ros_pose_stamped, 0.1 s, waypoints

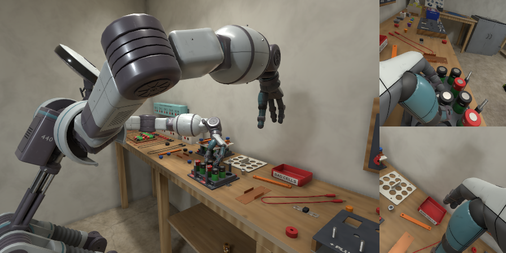R 583 -636 312, 0 0 -100, 100 0 0, 119, tips 21 -14 152, 30 130 154, 6 130 155. L 582 -350 71, -70 1 -71, 3 100 -1, 19, tips 23 -31 153, 24 -87 154, 9 -56 78. Base. Camera -193 -966 464, 70 69 -20, 70 -72 -3
right_pose: {position: {x: 0.5826, y: -0.6365, z: 0.3118}, orientation: {x: 0.707, y: 0.707, z: 0.000, w: 0.000}}
right_gripper: {position: 0.1190}
right_thumb: {thumb_x: 0.0213, thumb_y: -0.0135, thumb_z: 0.1519}
right_index: {index_x: 0.0300, index_y: 0.1296, index_z: 0.1536}
right_middle: {middle_x: 0.0057, middle_y: 0.1303, middle_z: 0.1545}
left_pose: {position: {x: 0.5822, y: -0.3503, z: 0.0713}, orientation: {x: -0.014, y: -0.926, z: -0.002, w: 0.378}}
left_gripper: {position: 0.0195}
left_thumb: {thumb_x: 0.0226, thumb_y: -0.0315, thumb_z: 0.1526}
left_index: {index_x: 0.0235, index_y: -0.0869, index_z: 0.1544}
left_middle: {middle_x: 0.0087, middle_y: -0.0558, middle_z: 0.0783}
base: {forward: 0.0000, left: 0.0000, turn_left: 0.000}

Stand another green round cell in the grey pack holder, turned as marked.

right_pose: {position: {x: 0.5826, y: -0.6366, z: 0.3117}, orientation: {x: 0.707, y: 0.707, z: 0.000, w: 0.000}}
left_pose: {position: {x: 0.5822, y: -0.3503, z: 0.0773}, orientation: {x: -0.014, y: -0.926, z: -0.002, w: 0.378}}
left_gripper: {position: 0.0217}
left_thumb: {thumb_x: 0.0216, thumb_y: -0.0285, thumb_z: 0.1526}
left_index: {index_x: 0.0225, index_y: -0.0869, index_z: 0.1544}
left_middle: {middle_x: 0.0087, middle_y: -0.0554, middle_z: 0.0863}
base: {forward: -0.0001, left: -0.0004, turn_left: 0.000}
